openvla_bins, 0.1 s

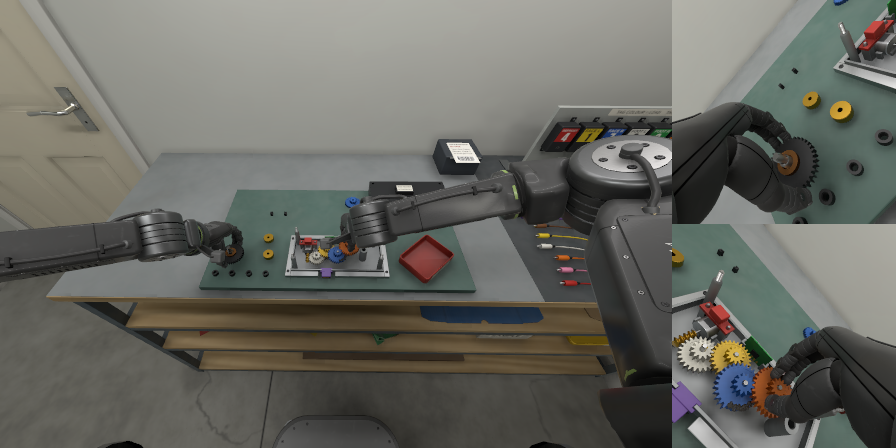R 31 45 607, 0 66 75, -16 -74 65, 16, tips 12 25 105, 20 52 106, 5 55 105, -8 34 56, -18 33 50. L -247 67 600, 0 66 75, -18 74 -65, 51, tips 12 -8 104, 20 -71 105, 6 -72 105, -9 -36 47, -18 -35 43. Base. Head 0 49. Camera 556, 0 -66 -75

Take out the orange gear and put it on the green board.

128 128 128 128 128 128 0 128 128 128 128 128 128 128 128 128 128 128 127 128 128 128 128 128 128 128 128 128 116 128 128 128 128 128 128 128 128 128 128 128 128 128 128 128 128 128 128 128 128
